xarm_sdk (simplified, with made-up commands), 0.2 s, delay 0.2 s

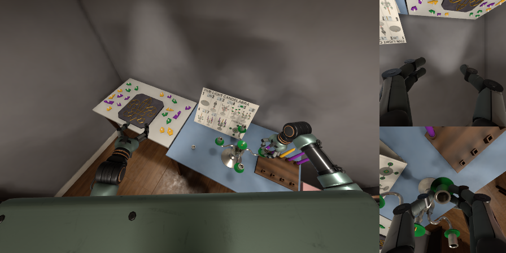R 383 -442 997, 1 4 -100, -94 -34 -2, 25, tips 0 -23 146, 12 19 146, -12 19 146. L 451 243 1176, 96 -8 -25, 13 98 17, 68, tips 0 43 146, 12 -41 147, -12 -42 147. Base. Camera 121 -2 1683, 54 -1 -84, -2 -100 0
right.set_servo_cartesian([382.9, -442.1, 997.3, -178.7, 1.7, -70.0])
right.set_gripper_position(170)
right.move_thumb(0.0, -23.3, 145.7)
right.move_index(11.5, 19.1, 146.1)
right.move_middle(-11.5, 18.7, 146.4)
left.set_servo_cartesian([451.2, 242.9, 1176.1, 145.8, 72.2, 139.7])
left.set_gripper_position(455)
left.move_thumb(0.0, 43.2, 145.6)
left.move_index(11.5, -41.1, 146.8)
left.move_middle(-11.5, -41.8, 147.0)
base.move(0.0, 0.0, 0.0)

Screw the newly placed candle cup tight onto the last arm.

right.set_servo_cartesian([382.4, -442.3, 997.2, -178.0, 0.6, -31.5])
right.set_gripper_position(217)
right.move_thumb(0.0, -26.4, 145.7)
right.move_index(11.5, 23.6, 146.2)
right.move_middle(-11.5, 24.3, 146.4)
left.set_servo_cartesian([450.9, 242.7, 1176.3, 145.7, 72.2, 139.7])
left.set_gripper_position(457)
left.move_thumb(0.0, 43.5, 145.5)
left.move_index(11.5, -41.4, 146.9)
left.move_middle(-11.5, -42.1, 147.0)
base.move(0.0, 0.1, 0.0)
